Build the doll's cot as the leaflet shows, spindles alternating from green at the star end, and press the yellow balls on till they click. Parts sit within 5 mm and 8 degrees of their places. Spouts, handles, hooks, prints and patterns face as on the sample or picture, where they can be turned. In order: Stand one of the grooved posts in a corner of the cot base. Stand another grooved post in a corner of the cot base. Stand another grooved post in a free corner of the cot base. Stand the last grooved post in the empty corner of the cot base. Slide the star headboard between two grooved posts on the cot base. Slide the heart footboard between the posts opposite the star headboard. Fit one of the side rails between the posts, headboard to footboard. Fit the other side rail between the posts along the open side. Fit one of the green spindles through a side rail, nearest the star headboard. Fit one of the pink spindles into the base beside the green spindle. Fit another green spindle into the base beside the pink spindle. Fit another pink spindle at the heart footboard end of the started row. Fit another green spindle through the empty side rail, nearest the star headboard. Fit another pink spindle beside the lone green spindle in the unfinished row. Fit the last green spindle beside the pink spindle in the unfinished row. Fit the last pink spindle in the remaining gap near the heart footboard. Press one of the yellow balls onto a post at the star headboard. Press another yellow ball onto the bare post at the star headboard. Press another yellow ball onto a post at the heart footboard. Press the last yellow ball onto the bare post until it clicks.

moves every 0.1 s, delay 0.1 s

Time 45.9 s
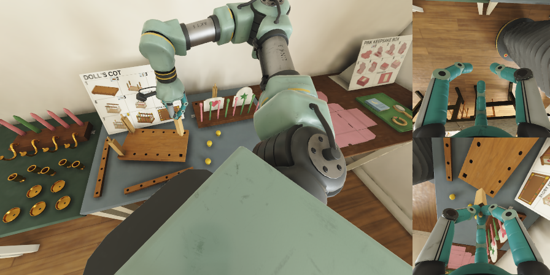C554 R472595344500600500495500600001t500490645i507504645m493504645e539529364 L379571223500600500570500571038t500527647i523486647m477487647e379535156 E454554

R501517460500469500500
R501523470500477500500
R501524483499487500500
R502521492
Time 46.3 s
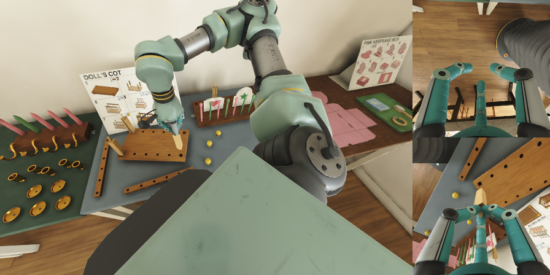C554 R471600330500600501456500590001t500490645i507504645m493504645e531530364 L379571223500600500570500571038t500527647i523486647m477487647e379535157 E454554

R502512498
R502505500
hold
Ri477485481m523485480
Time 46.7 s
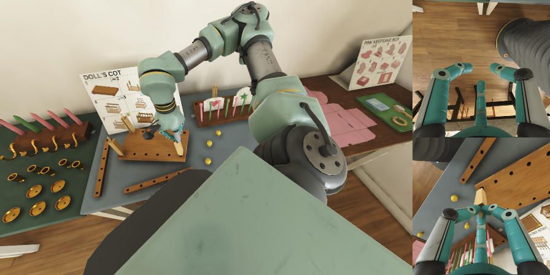C554 R472606327500600500451500587001t500490645i507504645m493504645e529533365 L379571223500600500570500571038t500527647i523486647m477487647e379535156 E454554

hold
hold
hold
hold
R502499501
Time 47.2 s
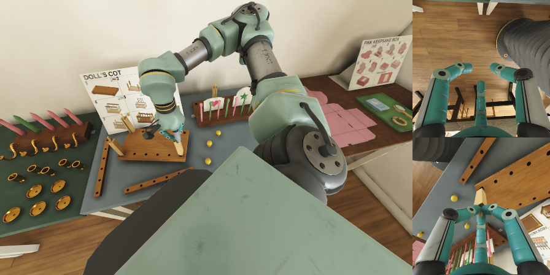C554 R472606328500600500451500587001t500490645i507504645m493504644e530533365 L379571223500600500570500571038t500527647i523486647m477487647e379535157 E454554

hold
hold
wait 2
R500499500500502501500
R500499500499504501500
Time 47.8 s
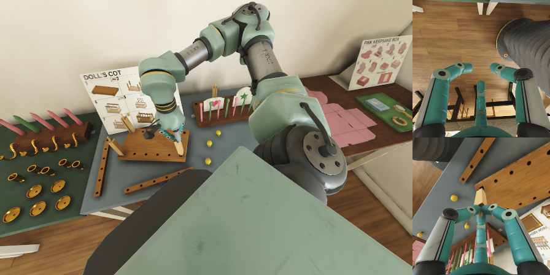C554 R472606328500600500451500587001t500490645i507504645m493504644e530533365 L379571223500600500570500571038t500527647i523486647m477487647e379535157 E454554

R499499500498505501500
R499499500498505501500
R500501500499504501500
R501503500
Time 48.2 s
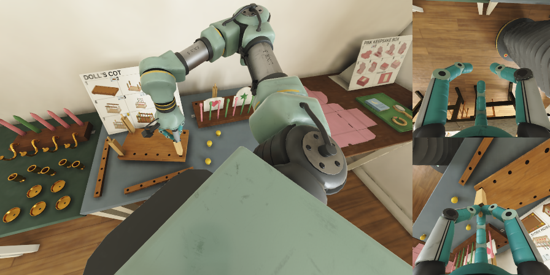C554 R471606328499600498456501590001t500490645i507504645m493504644e531534365 L379571223500600500570500571038t500527647i523486647m477487647e379535157 E454554

R501505500
R501506499
R501506499
R501506499
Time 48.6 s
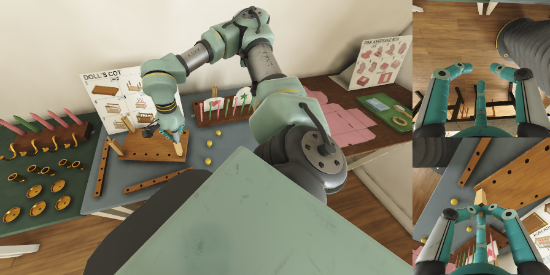C554 R471608328499600498458501591001t500490645i507504645m493504644e531536365 L379571223500600500570500571038t500527647i523486647m477487647e379535157 E454554

R501505500
R501505500
R502507500
R502508500
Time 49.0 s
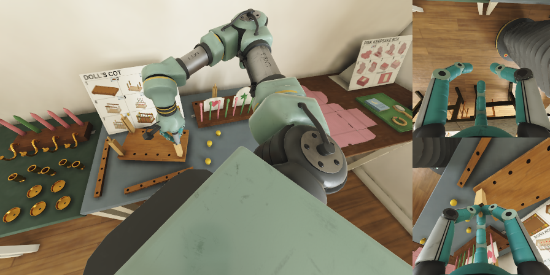C554 R471610328499600498458501591001t500490645i507504645m493504644e530537365 L379571223500600500570500571038t500527647i523486647m477487647e379535157 E454554

R502509500
R502510500
R502510500i477485481m522485482
R502510500
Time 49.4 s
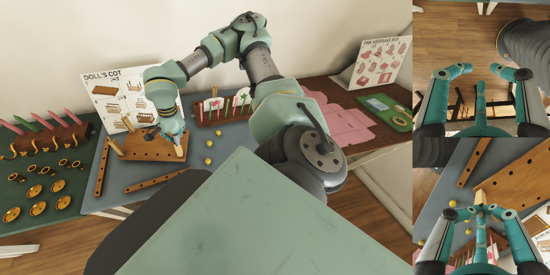C554 R471612328498600498458501591001t500490645i507504644m493504644e530538366 L379571223500600500570500571038t500527647i523486647m477487647e379535157 E454554

R502510500
R502511500
R502511500
R503512500i476487481m523487482
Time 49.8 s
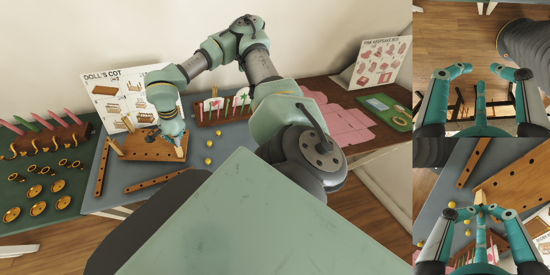C554 R471614328498600498458501591001t500490645i507503644m493504644e530539366 L379571223500600500570500571038t500527647i523486647m477487647e379535157 E454554

R503514500
R502516501
R501500501500500500500
hold
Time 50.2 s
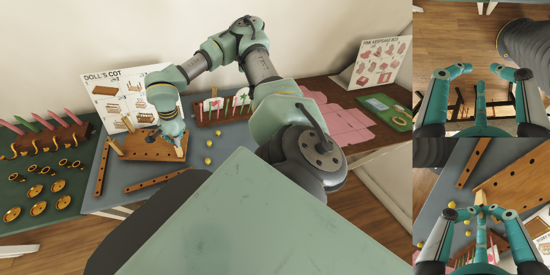C554 R470614329498600498458501591001t500491644i506505644m493505644e529540367 L379571223500600500570500571038t500527647i523486647m477487647e378535158 E454554

R501500501
hold
hold
hold
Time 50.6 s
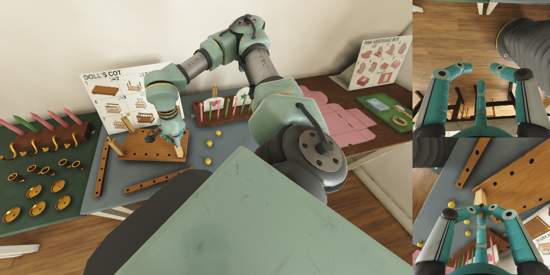C554 R471614328498600498458501591001t500490644i506504644m493505644e530539366 L379571223500600500570500571038t500527647i523486647m477487647e379535157 E454554

R503499499500500499500
R504499499t500515491i481489486m518489487
Rt500505497i493496496m507496496
Rt500499500i501500500m499500500
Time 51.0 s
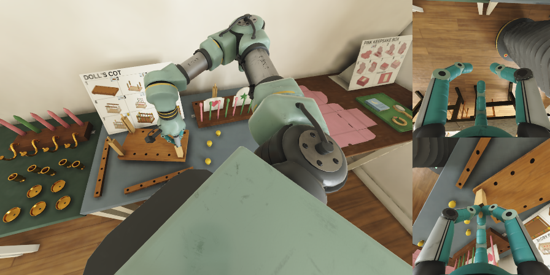C554 R471614328499600498458501591001t500490644i507504644m493505644e530539366 L379571223500600500570500571038t500527647i523486647m477487647e379535157 E454554

Rt500498500i502501500m498501500
R502499500t500497500i502501500m498501500
Rt500497500i502501500m498501500
Rm498501500
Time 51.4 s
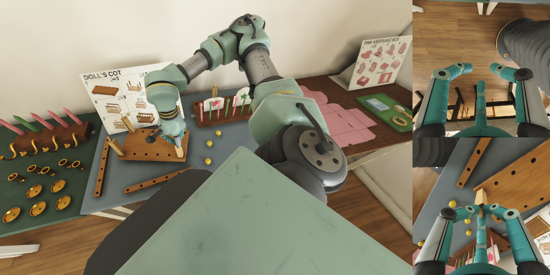C554 R471614328499600498458501591007t500488645i509506645m491506645e530539366 L379571223500600500570500571038t500527647i523486647m477487647e379535157 E454554

Rt500499500
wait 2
R501497499t500499500i503502500m498501500
R501489499t500498501i504502501m497501501
R501481500t500497501i504502501m497502501
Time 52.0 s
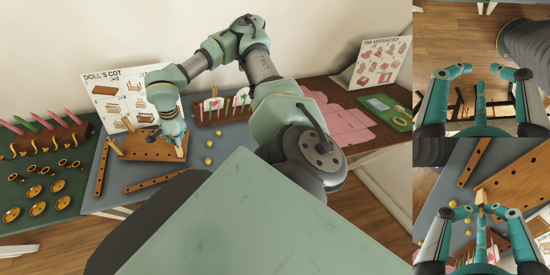C554 R471613328499600498458501591012t500485645i511507645m488507645e530539366 L379571223500600500570500571038t500527647i523486647m477487647e379535157 E454554

R503476505500501500500t500497501i503501501m497501501
R506477512500504500500t500498501i502501501m498501501
R512481526500511500500i502501501m498501501
R518487539500519500500t500499501
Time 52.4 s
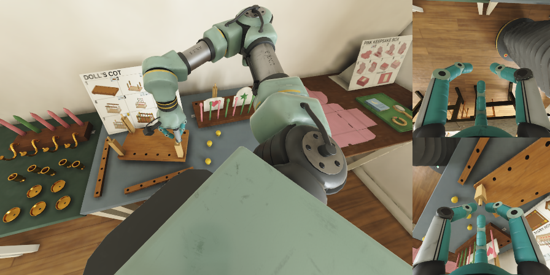C554 R473606330499600498460501592019t500482646i515509646m485509646e533535365 L379571223500600500570500571038t500527647i523486647m477487647e379535157 E454554

R523493550500526500500
R525496555501529500500
R526497556501530500500
R525498556501530499500
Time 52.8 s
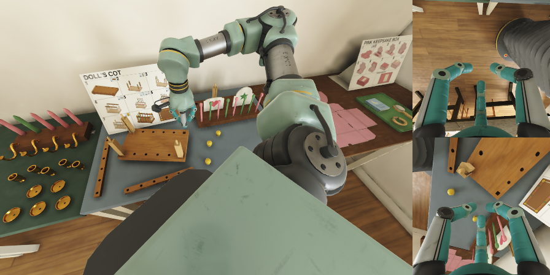C554 R480603348499600499491501600021t500481647i516509647m484509646e547535364 L379571223500600500570500571038t500527647i523486647m477487647e379535156 E454554

R525499555501531499500
R525499556501531499500
R525498556501531500500
R525498556501530500500
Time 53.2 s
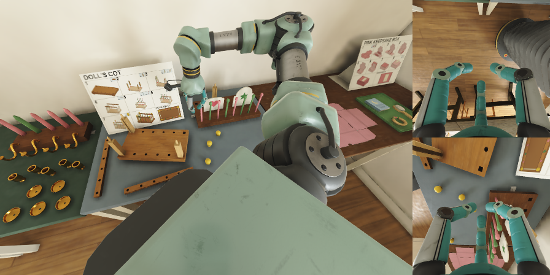C554 R489603368499600499529501596021t500481647i516509647m484509646e559538362 L379571223500600500570500571038t500527647i523486647m477487647e379535157 E454554

R525499555501530499500
R525499555501530499500
R525499555501531499500
R525499556501531499500
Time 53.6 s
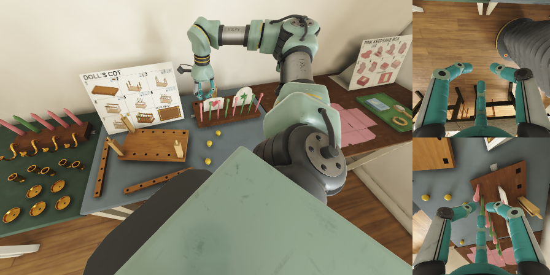C554 R498603389500600500563500578021t500481647i516509647m484509646e563539361 L379571223500600500570500571038t500527647i523486647m477487647e379535156 E454554

R525500556501530499500
R524500555501530500500
R524501554501529500500
R523502551501528500500
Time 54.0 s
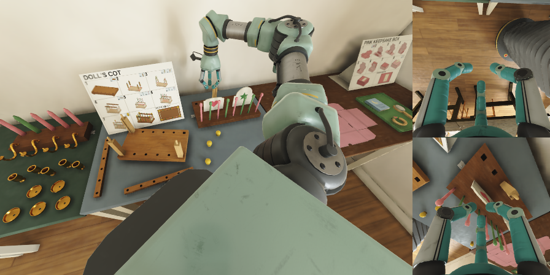C554 R507603409500600500587500549021t500481647i516509647m484509646e560540362 L379571223500600500570500571038t500527647i523486647m477487647e379535156 E454554

R519504542501522499500
R515505532501515499500
R509507520
R506509512
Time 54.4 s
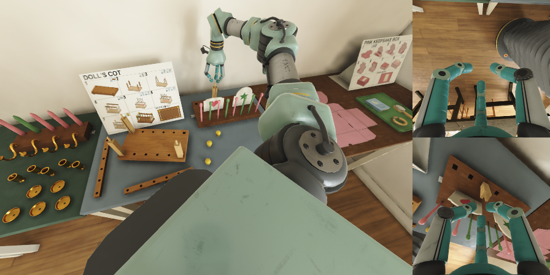C554 R513605424501600499597499524021t500481647i516509647m484509646e552542364 L379571223500600500570500571038t500527647i523486647m477487647e379535156 E454554

R503507505
hold
hold
hold
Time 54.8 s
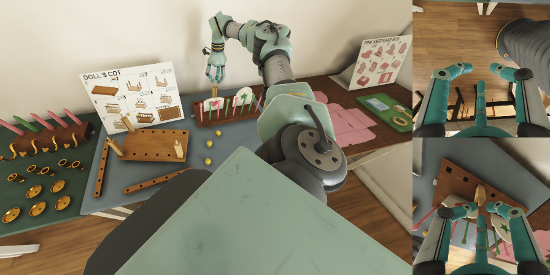C554 R515608427501600500597499524021t500481647i516509647m484509646e548544365 L379571223500600500570500571038t500527647i523486647m477487647e379535156 E454554

hold
hold
R500498498
R499498497
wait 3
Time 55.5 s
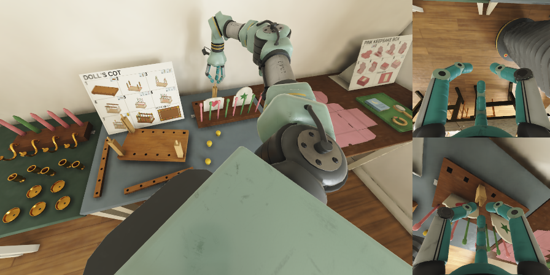C554 R514608426501600500597499524021t500481647i516509647m484509646e549544365 L379571223500600500570500571038t500527647i523486647m477487647e379535156 E454554

R501504499
R501510499
R501514499
R501513499
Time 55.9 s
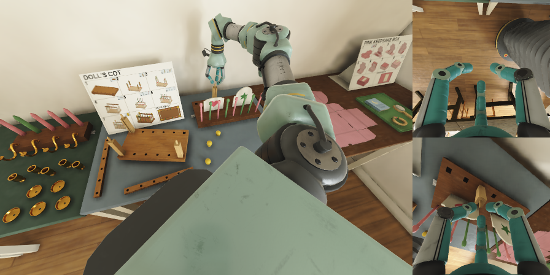C554 R514610426501600500597499524021t500481647i516509647m484509646e549544365 L379571223500600500570500571038t500527647i523486647m477487647e379535156 E454554

R501510499
R501508498
R501505498
hold
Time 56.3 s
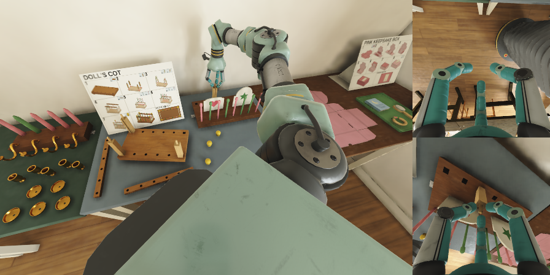C554 R514614426501600500597499524021t500481647i516509647m484509646e548547365 L379571223500600500570500571038t500527647i523486647m477487647e379535156 E454554

hold
Rt500505500i496498500m503498501
Ri496497500m504498500
Rt500506500i495497500
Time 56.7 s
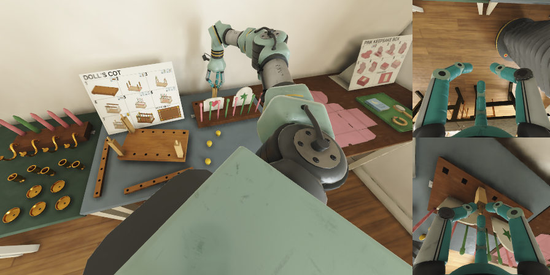C554 R514615426501600500597499524018t500484647i515509647m485509647e549547365 L379571223500600500570500571038t500527647i523486647m477487647e379535156 E454554

Rt500505500i495497500m505497500
R500498499t500503498i496498498m504497498
Rt500511495i487492492m514492493
R500497499t500518490i478487485m522487485
